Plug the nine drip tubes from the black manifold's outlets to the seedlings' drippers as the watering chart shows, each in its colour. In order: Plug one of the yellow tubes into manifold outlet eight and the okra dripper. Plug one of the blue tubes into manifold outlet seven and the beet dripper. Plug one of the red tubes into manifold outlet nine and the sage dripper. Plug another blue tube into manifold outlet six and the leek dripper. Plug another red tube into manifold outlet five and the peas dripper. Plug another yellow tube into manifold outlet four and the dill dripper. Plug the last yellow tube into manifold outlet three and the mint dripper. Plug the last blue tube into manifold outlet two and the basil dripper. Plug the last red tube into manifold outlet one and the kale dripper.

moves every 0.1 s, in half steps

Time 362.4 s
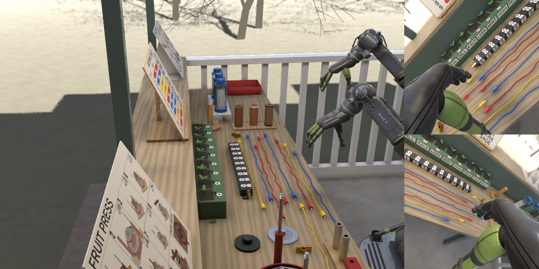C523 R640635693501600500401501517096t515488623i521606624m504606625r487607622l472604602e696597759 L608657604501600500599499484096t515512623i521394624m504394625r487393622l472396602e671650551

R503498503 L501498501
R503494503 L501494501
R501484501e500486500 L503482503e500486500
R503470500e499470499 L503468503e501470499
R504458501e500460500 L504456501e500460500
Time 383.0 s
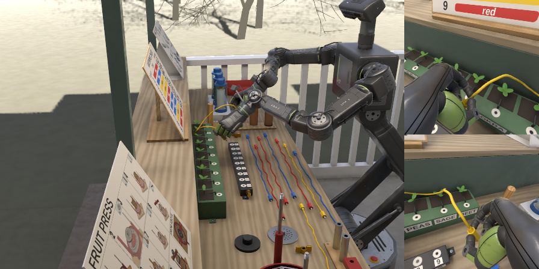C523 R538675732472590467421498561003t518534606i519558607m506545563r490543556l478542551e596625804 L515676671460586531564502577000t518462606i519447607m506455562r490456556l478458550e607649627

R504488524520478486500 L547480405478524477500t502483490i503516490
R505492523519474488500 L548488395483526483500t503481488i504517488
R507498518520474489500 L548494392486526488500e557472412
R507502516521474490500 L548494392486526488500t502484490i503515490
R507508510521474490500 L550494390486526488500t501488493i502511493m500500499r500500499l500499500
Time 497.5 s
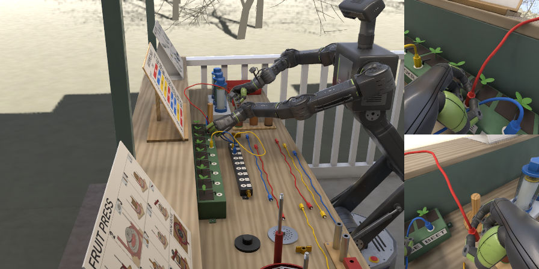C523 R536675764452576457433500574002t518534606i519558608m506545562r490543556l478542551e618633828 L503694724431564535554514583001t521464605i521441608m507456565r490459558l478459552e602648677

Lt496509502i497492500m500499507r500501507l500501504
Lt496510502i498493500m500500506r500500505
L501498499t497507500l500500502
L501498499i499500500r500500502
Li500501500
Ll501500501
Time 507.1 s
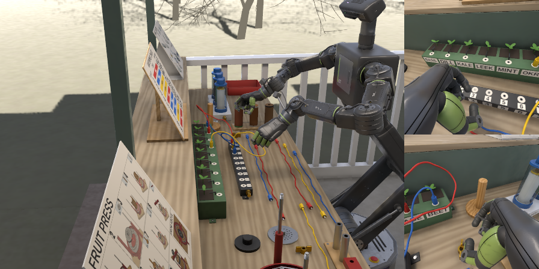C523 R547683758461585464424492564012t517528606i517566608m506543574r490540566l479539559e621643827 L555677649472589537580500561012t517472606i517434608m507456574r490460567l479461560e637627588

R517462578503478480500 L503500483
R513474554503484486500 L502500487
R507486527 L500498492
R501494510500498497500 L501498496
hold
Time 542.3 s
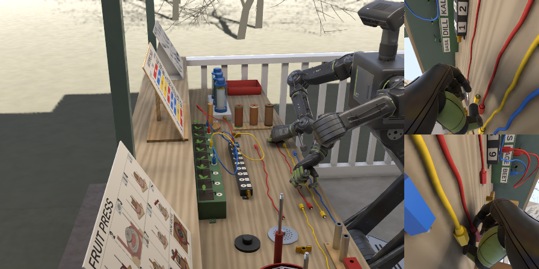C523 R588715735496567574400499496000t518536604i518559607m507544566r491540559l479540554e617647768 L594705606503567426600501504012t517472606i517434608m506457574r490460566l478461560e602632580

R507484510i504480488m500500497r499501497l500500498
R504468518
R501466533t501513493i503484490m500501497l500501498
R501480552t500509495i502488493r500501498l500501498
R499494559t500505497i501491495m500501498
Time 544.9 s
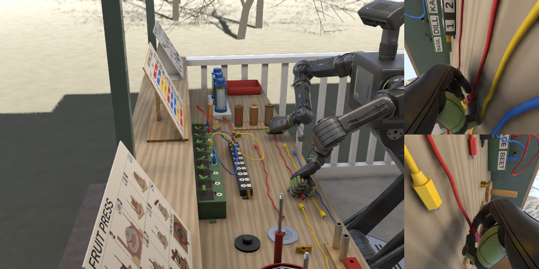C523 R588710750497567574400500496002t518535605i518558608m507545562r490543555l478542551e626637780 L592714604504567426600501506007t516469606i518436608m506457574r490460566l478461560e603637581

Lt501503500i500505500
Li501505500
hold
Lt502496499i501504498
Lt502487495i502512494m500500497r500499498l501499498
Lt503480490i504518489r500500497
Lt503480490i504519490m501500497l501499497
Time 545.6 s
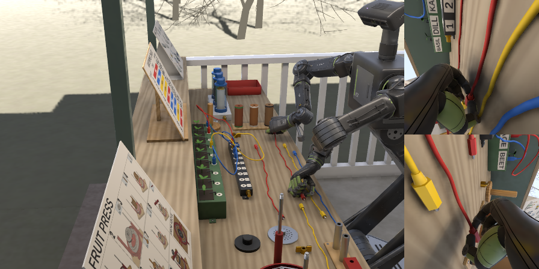C523 R588710750497567574400500496002t518535605i518558608m507545562r490543555l478542551e626637780 L592715604504567426600501506003t517466605i518439606m506457572r490459564l479460558e603637581

Lm501500497r500500497
Lm500500497r500500497l500500498
Li504518490m500500497l500500498
L504498499t503483490i504519490m500500497r500500497l500500498
L506482500m500500497l500499498
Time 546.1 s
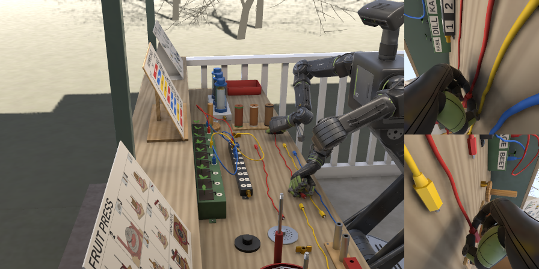C523 R588710750497567574400500496002t518535605i518558608m507545562r490543555l478542551e626637780 L592715604504567426600500505000t518463605i518440607m507457567r490460560l479460555e603636581

L504464501t502482489i504520488m500500497r500499497l500499498
L503454503t502485492i504516491m500500497r500499497l500499498
L501464501t501490494i503512493m500500497l500499498
Lt501493496i502509495m500499498r500499498l500499498
L501496499l500499498
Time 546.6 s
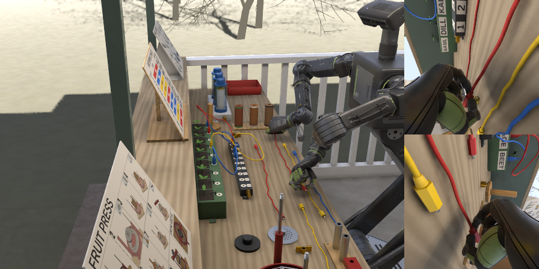C523 R588710750496567574400500496002t518535605i518558608m507545562r490543555l478542551e626637780 L593707605504567426600500505000t518464605i520441607m507456563r490459557l478458552e602632579

Lm500498499r499499499
hold
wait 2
L501500499
hold
hold
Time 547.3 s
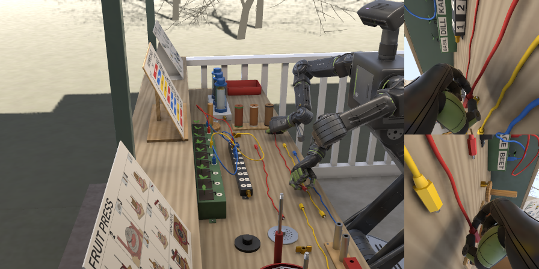C523 R588710750497567574400500496002t518535605i518558608m507545562r490543555l478542551e626637780 L593707605504567426600500505002t518464605i519441607m507455562r490458556l478458550e602632579

hold
R494480497489500500500 L493484498513500502500
R486460497475500500500t499506497m500500501 L484466498527500502500e511454453
R479442498463500499500 L479448498538500502500
R473432498456502498500 L476440498544500502500
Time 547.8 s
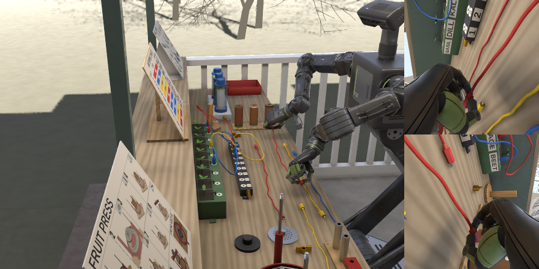C523 R584701749498581558400500496002t518535605i518558608m507545563r490543555l478542551e632630786 L588699606503582442600500505002t518464605i519441607m507455562r490458556l478458550e605624570

R472428497453502498500t500508496i503489493 L472438500545500504500
R470428498453502501500t500507497i502490494 L470436501547498505500
R467426498453506501500 L467430504548494504500
R463424497453508501500t501509496i500488493 L462428506548494504500
R456426495453510501500t500506497i501491494m500500499 L452428511548490506500t501491495i501510495m500500501r500499500e552468456
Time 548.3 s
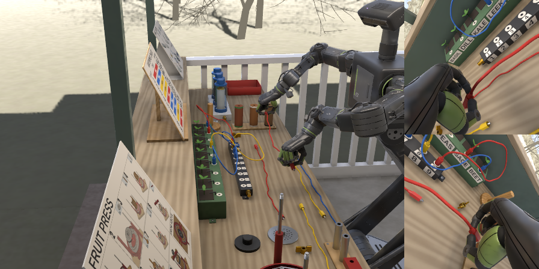C523 R574682747500598518400499502002t517535605i522558608m507545563r490543555l478542551e648618794 L579682609501599483600500510002t518464605i519441607m507455562r490458556l478458550e621613549

R448430498455512502500i500491495 L442430512545484506500t501489494i502512494e534470472
R431440497459518504500t501506497 L422440514540478506500t501492496i502509496
R412452496466524505500 L405454517532472508500
R398468493473528504500e432498479 L392472521527466508500t501491495i502510495
R390476493479530504500t501507497i502490494m500500501e420496469 L391480522521462507500
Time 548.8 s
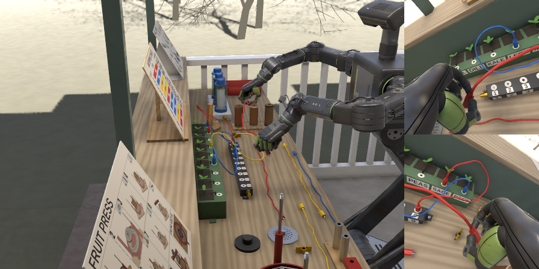C523 R550670745496599486403500523002t517535605i518558608m507545562r490543555l478542551e641616792 L553670615494599515594500535002t518464605i519441607m507455563r490457556l478458550e620609550

R393482487482534507500 L409484530518460510500t501488494i501512494
R404486479483538508500t501509495i503488492 L434486539515458510500t502486492i502514492
R421488473486538508500t501512494i503486491 L458488546514456512500t502484491i503515491e451504564
R431488469489538508500t501514493i502485490 L475490552514456512500t502486492i503513492e455504566
R438492462489540508500t502516492i499484489 L486496555511458511500t501487493e458512569
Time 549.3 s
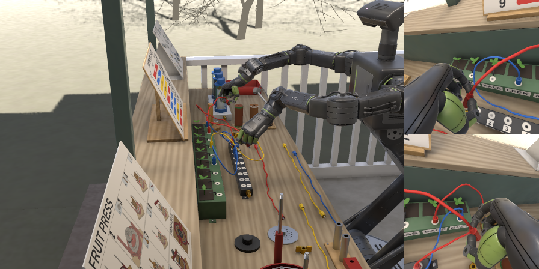C523 R525667738483595474417500555002t517535605i520558607m507545563r490543555l478542551e621617781 L538667628478595523572500569001t518464605i519441608m507455563r490457556l478458550e606611566

R444496454489540511500t503517490i502481487 L495502561511460511500t501491496i501510495m500500499r500499499e459518576
R450504440486538514500 L502514574512462516500t501489494i502512493r500499500e460522583
R459514429484534515500t503518490 L508528589512464519500t501491496i501510495
R473524418484528518500t503520489i504479486 L515544599514470520500t501492496i501509495
R486532413484522521500e463530447 L521554599515476524500t501491496
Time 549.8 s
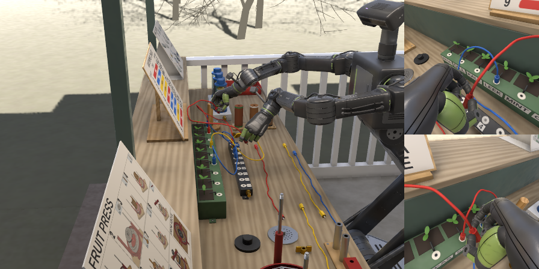C523 R513671719462587469438500578001t517535605i519558608m507545563r490543555l478542551e606623766 L538674651455587523546500589002t518464605i519441608m507455562r490456556l478458550e597619590

R490536421481516524500t503518490i504480487 L519556580515480530500i502509495
R485534436478512529500t502514493i503484490m500500499 L513552554514484531500t501492496m500500501e506574555
R481532454475508535500t501509496i502488493m500500498r499501499l500500499 L507552530515486536500e518590533
R476532470475504538500m500500499r499500500 L500554517516488537500t501491495e525594526
R478540480477500534500t502512494i503487491 L486558511514490534500t501488494i502511494e535596525
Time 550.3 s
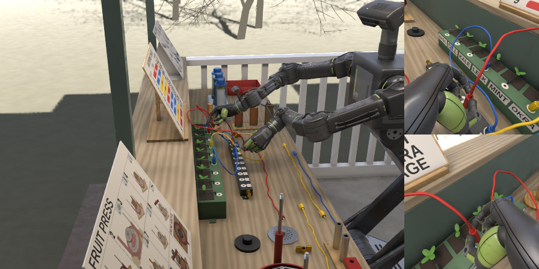C523 R506680705436564457444500583002t518535605i518557608m507545561r490543555l478542550e604634758 L538689663428564525533500594002t519464605i519441608m507455563r490456556l478458550e599641604

R483548486480500528500t502515493i504485490m500500501l500500501e514566483 L474558511509492527500t501486492i502513492e542596529
R492546494488500517500t502517491i504483488e517564483 L472548505507496516500t502484491i503515490e536572526
R500538497496500507500t502519490i504481487e516550485 L475534502t502482490i502517489e525544520
R501516499t502518490i504482487l501500500 L484516498t502481488i504519488
Rt502513494i503486491m500500499 Lt502481488
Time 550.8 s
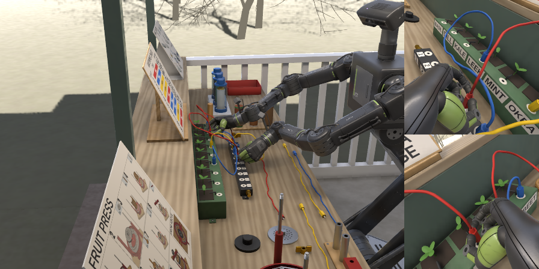C523 R504690704430554452444501583001t517535605i519557608m507545562r489543555l478542551e607648755 L532699665421556525530499595001t519463605i519441608m507455563r490456556l478458550e607657610

R501496499t502508496i502490494r500501499 Lt502483490i503518489
Lt501487493i502514492m500500499r500500499
Rt501509496 L501496499499500501500t501491496i501510495
Rm500500501r500499500 Lt501493496i501509495
Li499509495
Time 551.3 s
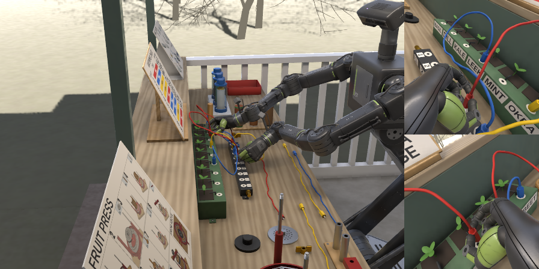C523 R504690704430554453444501583002t518535606i520557608m507545562r489544555l478542550e607648755 L532699665421556525531500595001t518464605i519441608m507455562r490457555l478458550e607657611

L501498499t501492496
hold
hold
hold
hold
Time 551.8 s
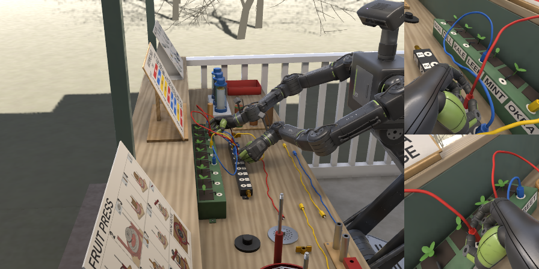C523 R504690704430554453444501583002t518534606i520557608m507545562r490543555l478542550e607648755 L532699665421556525531500595002t519465605i518441608m507455562r490457555l478458550e607657611

hold
hold
hold
hold
hold
R501502496 L501498499497500500500
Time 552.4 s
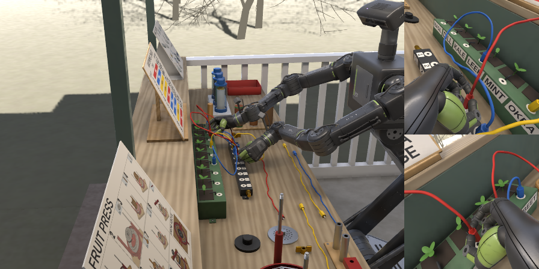C523 R504690704430554453444501583002t518534606i520557608m507545562r490543555l478542550e607648755 L532699665421556525531500595002t519465605i518441608m507455562r490457555l478458550e607657611

R502506493e503516489 L500500500493500501500e505508511
R500508494e506522489 L500502500493500501500e510514513
R501508499500500503500e506518492 L503502500e508514509
R503508497501500504500e506518492 L503504500e508512506
R504510496504500504500e507520490 L501508499497500500500e511512509
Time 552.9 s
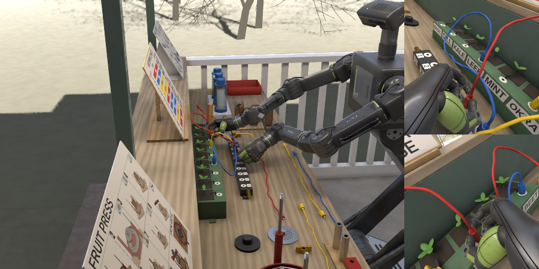C523 R504692703430553453444499583002t518534606i520557608m507545562r490543555l478542550e608652753 L531700665421557523531504595002t519465605i518441608m507455562r490457555l478458550e609660612

Rt502511495i501489493 L503510500487500501500e511514520
Rt502513494i501487492 L504510504480500503500
R503504500t502515492i502485490 L503506503486500503500t501490495i502509495m500500501r500500501
Rt503517491i503483489 Lt501488494i502511494
Rt502519489i501481487 Lt501486492i503513492
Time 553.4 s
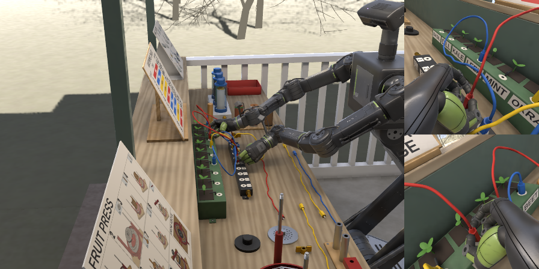C523 R504693703429553453444498583001t518535605i520557608m507545562r490543555l478542550e609653752 L531702666420558517531515594002t519464605i518441607m507455562r490457556l478458550e611662617

Rt503520488i503480485 Lt501484491i503515491
Lt502482490i504517489
Lt502481489i504519488
Ri504480486
L503502500
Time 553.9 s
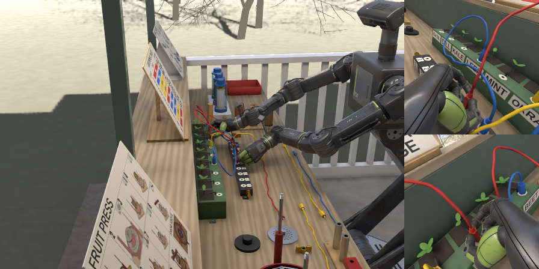C523 R504693703429553453444498583001t519536605i519557608m507545562r490543555l478542550e609653752 L531702666420558517531515594001t519464605i519441607m507455563r490457556l478458550e611662617

hold
hold
hold
hold
hold
hold
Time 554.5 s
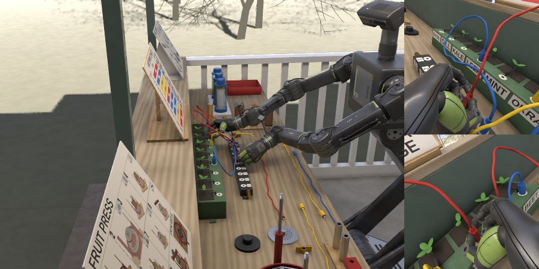C523 R504693703429553453444498583001t519536605i519557608m507545562r490543555l478542550e609653752 L531702666420558517531515594001t519464605i519441608m507455563r490457556l478458550e611662617

R506504497514500497500 L504504499496500499500
R506506497526500495500 L506506500493500498500
R506512497521500499500 L506512500493500498500
R506516500514500503500 L506516500494500500500
R507522502 L506520500
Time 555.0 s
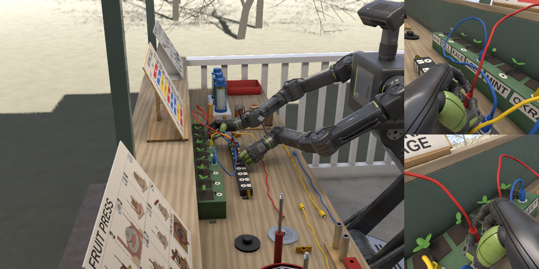C523 R504693703429558461444485581001t520536605i519558608m507545562r490543555l478542550e608653750 L532703666420558514530520593000t520463605i519441608m507455563r490457556l478458550e611662619

R507524502504502499500 L504522499499500499500
R507528502 L504526499e515518507
R506530500t501519490i505479485 L504526499e517520509
R506526500 Le511512506
hold
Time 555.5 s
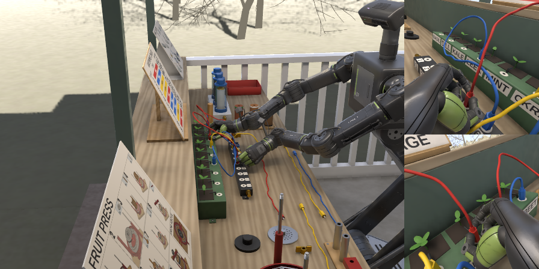C523 R504695703428558462444484581000t520536604i518558608m507545562r490543555l478542550e608654749 L532705666420558513531521593000t522463604i519441607m507455563r490457556l478458550e613664620

R507522502500500497500
hold
hold
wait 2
R506510500 L504510499
R504500501t500514492i504484490 L501500499t499487493i503515491
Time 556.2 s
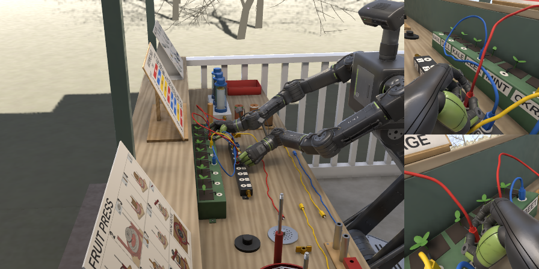C523 R504695703428559462444484581001t520536604i518558608m507545562r490543555l478542550e608654749 L532705666420558513531521593000t522463604i519441608m507455563r490457556l478458550e613664620

R504498501t500505498i501494497 L501498499t500495498i501506498
Rt500499500i500501500 Lt501501500i501499500
Rt501497500i500503500 Lt501503501i500497500
R503500500t500495500i499504500 Lt501505501i500496500
Rt498492500i499508499m500499505r500498504l500498504 Lt498508502i499495499m500501505r500502503l500502503
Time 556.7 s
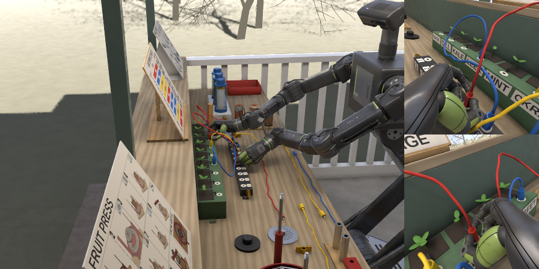C523 R504695703429559462444484581005t521533605i518560608m507545562r490543555l478542550e608654749 L532704666420559513531520593004t522465605i519438608m507455563r490457556l478458550e613664619

Rt497493502m500498507r500499504l500499503 Lt497507502i499495499m500502507r500501503l501503504
Rt498498502i500504500m500499508r500498507l501498506 Lt496504501i499498500m500502507r500502506l500502504
Rt499501501m500499507r500499504l501499502 Lm500500506r500501503l501502504
Rt499502500i500499500r500500502l501498504 Lm500500505l501501505
R503494500r500500502l501499503 L506496497r500500502
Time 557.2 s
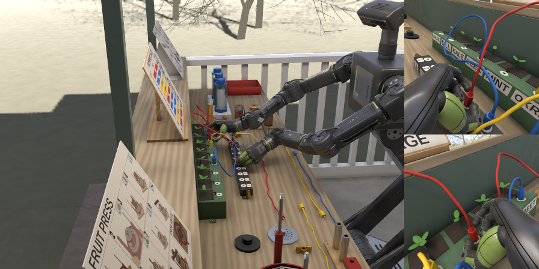C523 R504695704429559462444484582012t518528606i518567608m507543573r490541562l478539556e608654750 L532705666420559513531520593012t518472606i517434608m507456572r490459561l479461556e613664619

R510486504m499500501 L518488493l500499503
R520478509r500500502 L533478485r500500502l500500501
R528468512500498500500r500500502l500500501e508482534 L542470462499506496500r500500502l500500501e510518432
R531458512501496499500 L548464437497512489500r500500502
R534442501503490492500 L547462416497518486500
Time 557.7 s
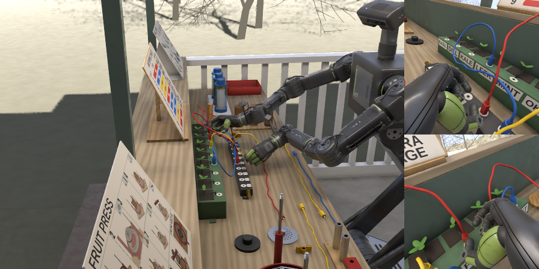C523 R509688706429560462443484581011t517528606i517566607m506543574r490541565l479539559e610650757 L541699658424563516536520591012t518472606i517434608m507457574r490459564l479461559e614667604

R538432485506484483500r500500501 L544462405496522482500r500501501
R548436478509480480500 L544462399495524480500r500501501e521468363
R561450477510478479500 L544462399495524480500e526456366
R572470480512480478500e508460531 L543462400496524479500e537448372
R580490481513482479500e508470526 L543462400496524479500e549440378
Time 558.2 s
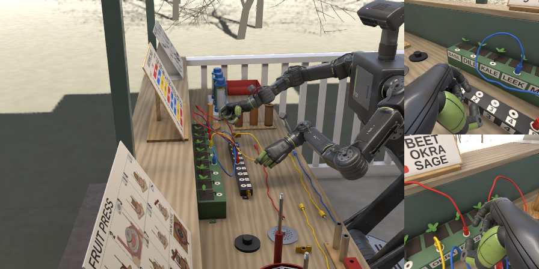C523 R522675702446572457430489570011t517528606i517566607m506543574r490541566l478539559e612639767 L552691635440575527556515582012t518472606i517434608m507457574r490460566l479461560e622658568

R581500483513484479500e510480521 L543462400495524480500e557432384
R581506483513484479500e511486517 L545464400495524480500e568426392
R581508483512484480500e508488514 L544462402496524479500e579418404
R578508486510486482500e507490510 L541464407496522479500e583416416
R564506488510490485500e503494506 L535470424497518483500
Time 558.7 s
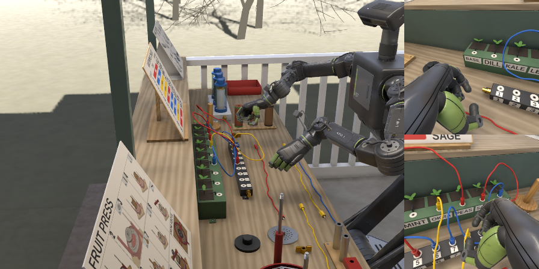C523 R547677697469586460418497557011t517528606i517566607m506543574r490541566l478539559e615635772 L566681605465587535576504565012t518472606i517434608m507457574r490460566l479461560e641637539

R545504492507492487500e500494503 L525478445497514489500
R524502496 L513488473
R507500499 L503494492499502499500
L500498500
hold
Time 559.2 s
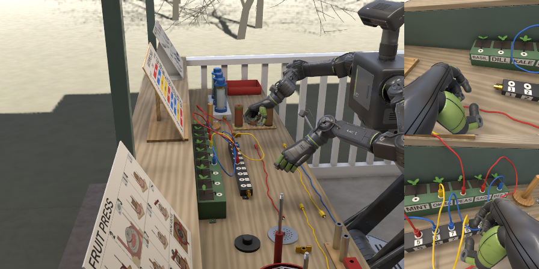C523 R553678696475589462416500554011t517528606i517566607m506543574r490541566l478539559e615635772 L569678598472589536580501560012t518472606i517434608m507457574r490460566l479461560e649631534

hold
hold
L503498503
hold
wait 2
B500502500
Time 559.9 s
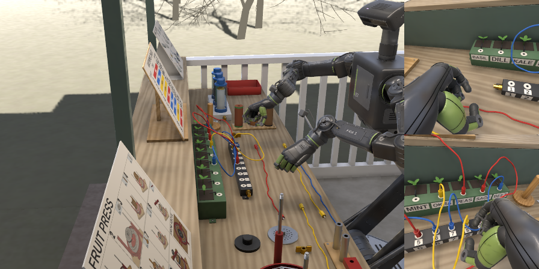C523 R553678696475589461416500554011t517528606i517566607m506543574r490541566l478539559e615635772 L569678598472589536580501560012t518472606i517434608m507457574r490460566l479461560e649631534

B500508500
B500516500
B500524500
B500532500
B500539500
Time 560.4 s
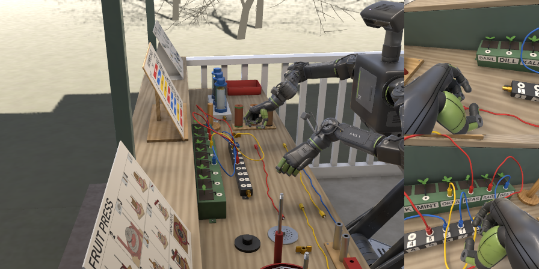C523 R553678689475589461416500554011t517528606i517566607m506543574r490541566l478539559e615635762 L570678591472589536580501560012t518472606i517434608m507457574r490460566l479461560e649631524

B500545500
B500550500
B500555500
B500559500
B500561500
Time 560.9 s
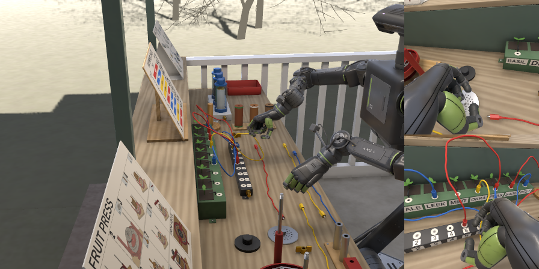C523 R555678658475589461416500554011t517528606i517566607m506543574r490541566l478539559e617635734 L571678560472589536580501560012t518472606i517434608m507457574r490460566l479461560e651631496

B500563500
B500564499
B500563499
B500561500
B500558500
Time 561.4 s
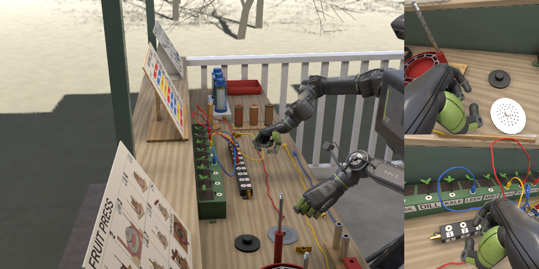C523 R556678626475589462416500554011t517528606i517566607m506543574r490541566l478539559e619635699 L572678528472589536580501560012t518472606i517434608m507457574r490460566l479461560e652631461

B500554500
B500549500
B500544500
B500537500
B500530500
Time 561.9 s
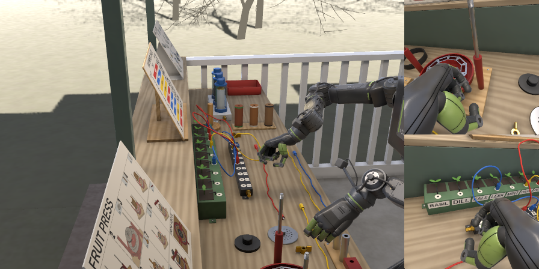C523 R558678599475589462416500554011t517528606i517566607m506543574r490541566l478539559e620635674 L574678501472589536580500560012t518472606i517434608m507457574r490460566l479461560e653631436

B500522500
B500514500
B500506500
hold
hold
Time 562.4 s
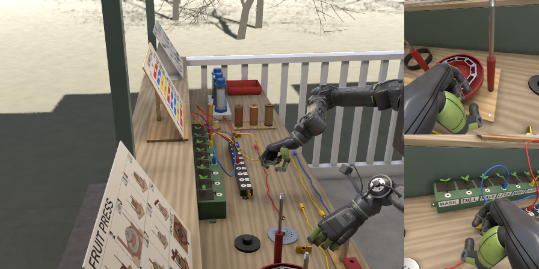C523 R558678590475589462416500554011t517528606i517566607m506543574r490541566l478539559e620635667 L574678493472589536580501560012t518472606i517434608m507457574r490460566l479461560e653631429

hold
hold
R510504496511494497500 L501498499
R517510495521488493500
R521516493531484492500
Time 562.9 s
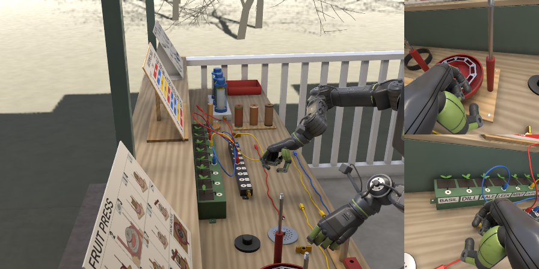C523 R559679590477591466414498552011t517528606i517566607m506543574r490541566l478539559e619634665 L574678493472589536580501560012t518472606i517434608m507457574r490460566l479461560e653631429

R526522492537480489500
R530524491540480489500
R531524489540480489500
R530524488540478489500e468492461
R528524489540478489500
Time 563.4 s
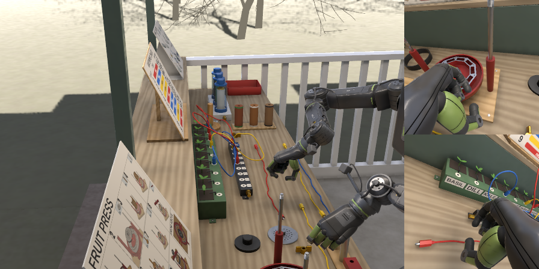C523 R567686589490599497406492533011t517528606i517566607m506543574r490541566l478539559e611633656 L574678493472589536580501560012t518472606i517434608m507457574r490460566l479461560e653631429

R530524491540478489500
R530526491541480488500
R531528489541480488500
R531528489540480489500
R533532491541482491500e476506437
